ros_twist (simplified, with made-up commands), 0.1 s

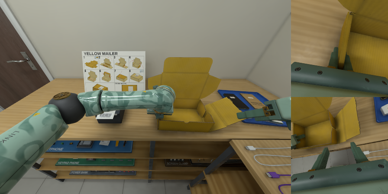R 425 -351 164, 55 16 -82, 2 -98 -18, 60. L 569 -69 25, 48 -5 -87, -8 -100 1, 9. Base. Head 0 37. Camera 209 -1 411, 80 0 -60, 0 -100 0

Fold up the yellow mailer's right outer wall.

right_twist: {linear: {x: 0.029, y: -0.089, z: -0.144}, angular: {x: -0.34, y: -0.08, z: -0.17}}
right_gripper: {position: 0.060}
left_twist: {linear: {x: 0.000, y: 0.000, z: 0.000}, angular: {x: 0.00, y: 0.00, z: 0.00}}
left_gripper: {position: 0.000}
cmd_vel: {linear: {x: 0.000, y: 0.000}, angular: {z: 0.00}}
head: {pan: 0.00, tilt: 0.00}
